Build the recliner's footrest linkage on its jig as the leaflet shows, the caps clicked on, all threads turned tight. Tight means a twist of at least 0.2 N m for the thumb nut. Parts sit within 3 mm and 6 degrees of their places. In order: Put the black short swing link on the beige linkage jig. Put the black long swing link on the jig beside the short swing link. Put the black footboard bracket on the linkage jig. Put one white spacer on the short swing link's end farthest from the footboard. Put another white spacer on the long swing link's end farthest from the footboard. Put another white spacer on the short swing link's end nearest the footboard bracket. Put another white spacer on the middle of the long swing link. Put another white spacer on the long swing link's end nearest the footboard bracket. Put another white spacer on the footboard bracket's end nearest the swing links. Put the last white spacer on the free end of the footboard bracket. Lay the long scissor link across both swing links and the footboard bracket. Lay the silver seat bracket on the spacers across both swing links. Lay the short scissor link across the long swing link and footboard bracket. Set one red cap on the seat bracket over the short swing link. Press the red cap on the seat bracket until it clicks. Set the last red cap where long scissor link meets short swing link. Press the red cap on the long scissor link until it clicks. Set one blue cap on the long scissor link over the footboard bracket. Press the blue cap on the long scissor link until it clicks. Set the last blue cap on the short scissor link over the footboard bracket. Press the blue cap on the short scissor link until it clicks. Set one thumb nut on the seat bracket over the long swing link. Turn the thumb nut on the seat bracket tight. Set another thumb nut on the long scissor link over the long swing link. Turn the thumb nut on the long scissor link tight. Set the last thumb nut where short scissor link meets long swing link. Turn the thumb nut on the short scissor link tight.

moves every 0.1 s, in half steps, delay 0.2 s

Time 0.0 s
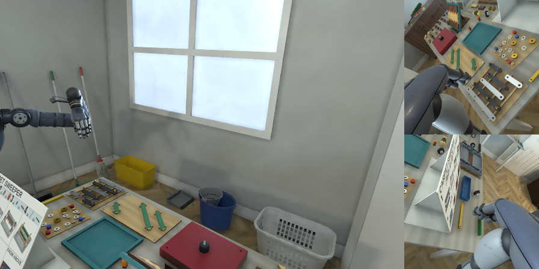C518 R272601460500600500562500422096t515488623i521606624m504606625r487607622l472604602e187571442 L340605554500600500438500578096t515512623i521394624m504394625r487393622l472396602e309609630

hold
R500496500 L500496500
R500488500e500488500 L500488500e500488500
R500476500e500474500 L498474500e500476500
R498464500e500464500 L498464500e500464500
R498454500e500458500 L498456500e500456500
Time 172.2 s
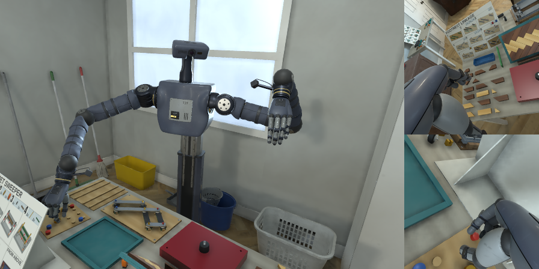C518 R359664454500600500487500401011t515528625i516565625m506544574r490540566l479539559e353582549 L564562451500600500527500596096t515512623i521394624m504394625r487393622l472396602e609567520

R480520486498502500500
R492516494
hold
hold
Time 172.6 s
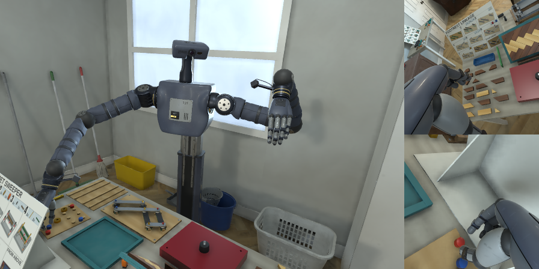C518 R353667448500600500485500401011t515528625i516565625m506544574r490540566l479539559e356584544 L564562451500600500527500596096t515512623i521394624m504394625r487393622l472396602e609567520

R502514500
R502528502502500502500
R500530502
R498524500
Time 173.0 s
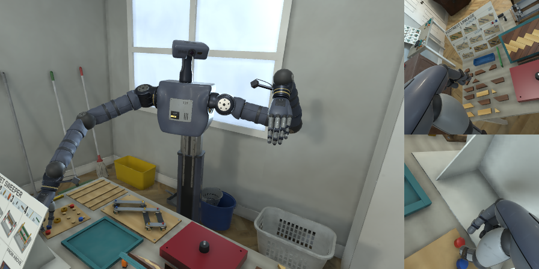C518 R353671449500600500485500401011t515528625i516565625m506544574r490540566l479539559e357586543 L564562451500600500527500596096t515512623i521394624m504394625r487393622l472396602e609567520

R500514500
hold
hold
Rt500506500i500496500
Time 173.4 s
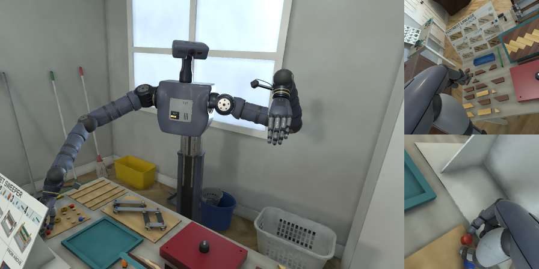C518 R353674449499600500485500401011t515528625i516565625m506544574r490540566l479539559e358587542 L564562451500600500527500596096t515512623i521394624m504394625r487393622l472396602e609567520

Ri500495500
Rt500506500i500495500
Rt500502499i500498499
Rt500506498i501494498m500500499r500500499
Rt501511496i502490496m500500497r500500497l500500498
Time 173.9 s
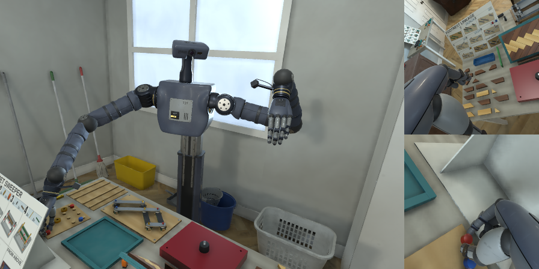C518 R352674449499600500485500401006t515532625i515562626m506543574r490540566l479539559e358587542 L564562451500600500527500596096t515512623i521394624m504394625r487393622l472396602e609567520

Rt501514496i502487496
Rt501513496m500500497r500500497l501500497
Rm500500497r500500497
Rm500500497r500500497l501501497
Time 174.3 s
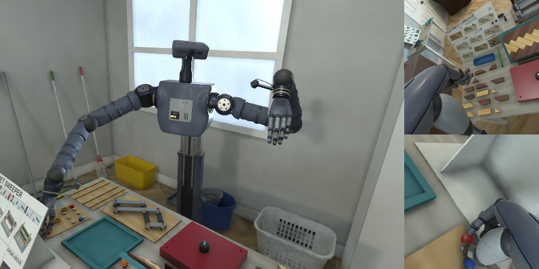C518 R352674449499600500485500401004t515533624i516561625m506544571r490540563l479539557e358587542 L564562451500600500527500596096t515512623i521394624m504394625r487393622l472396602e609567520

Rm500500497r500500497
R500498500
R500484500m500500497r500501497l500500498
R504468500
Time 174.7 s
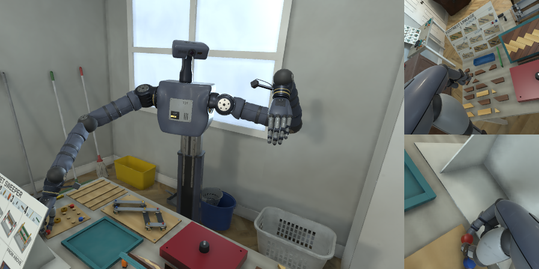C518 R352674449499600500485500401004t515533624i516561625m506544568r490540560l479540554e358587542 L564562451500600500527500596096t515512623i521394624m504394625r487393622l472396602e609567520

R518456502t502512496m500500497l500501498
R538452504
R566460508m500501498r499501499l500501499
R594476513500498498500
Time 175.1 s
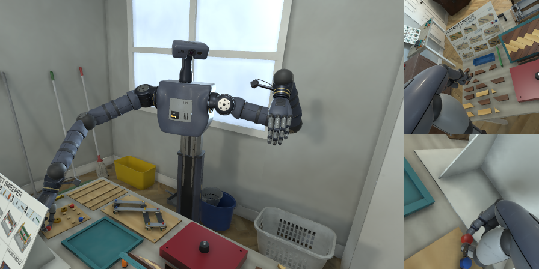C518 R355667449499600500485500401004t515533624i516561625m506544565r491541558l479540552e355583545 L564562451500600500527500596096t515512623i521394624m504394625r487393622l472396602e609567520

R606492513500496498500e502506500
R610498513r500501499l500501499e510512492
R612502513500498500500e516520488
R610502515502498500500
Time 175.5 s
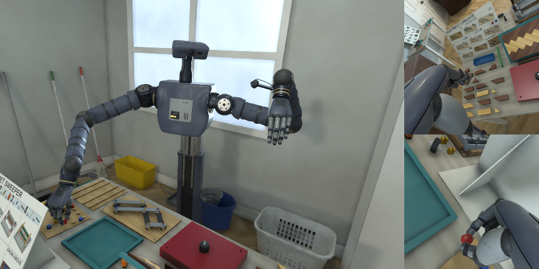C518 R379662452500600500487500401004t515533624i516561625m506545563r490542557l479541551e355585546 L564562451500600500527500596096t515512623i521394624m504394625r487393622l472396602e609567520

R610500513502496500500
R610500513
R610502513500498500500
R610502515500498500500e536528468
